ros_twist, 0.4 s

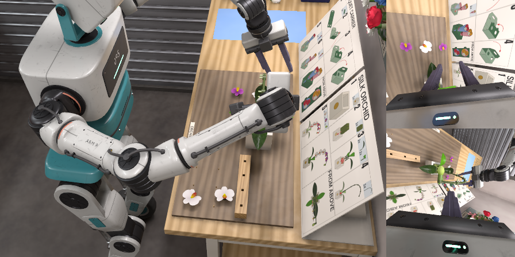R 593 -99 359, 6 76 -65, -5 65 76, 0. L 598 185 199, 38 5 -92, 92 10 39, 55. Base. Camera 549 -896 1149, -15 64 -75, 99 16 -6

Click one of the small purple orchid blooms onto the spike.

right_twist: {linear: {x: -0.022, y: 0.022, z: 0.002}, angular: {x: 0.01, y: 0.14, z: 0.05}}
right_gripper: {position: 0.000}
left_twist: {linear: {x: 0.050, y: 0.095, z: -0.211}, angular: {x: -0.49, y: 0.68, z: -0.09}}
left_gripper: {position: 0.055}
cmd_vel: {linear: {x: 0.000, y: 0.000}, angular: {z: 0.000}}
